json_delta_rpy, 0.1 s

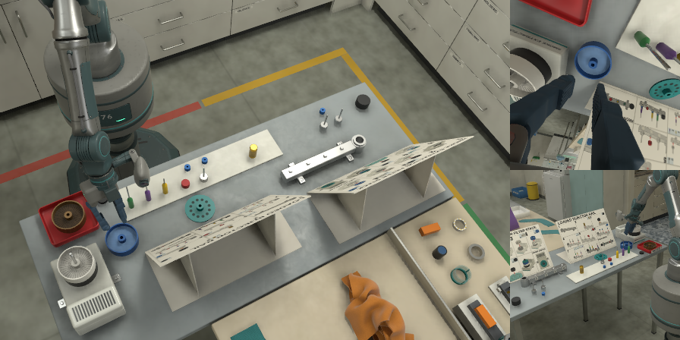R 629 -19 127, 38 11 -92, -29 96 -1, 34. Base. Camera 1268 51 1444, -46 22 -86, 28 96 9

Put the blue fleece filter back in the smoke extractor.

{"arm": {"position": {"x": -0.6, "y": 0.4, "z": -14.5}}}
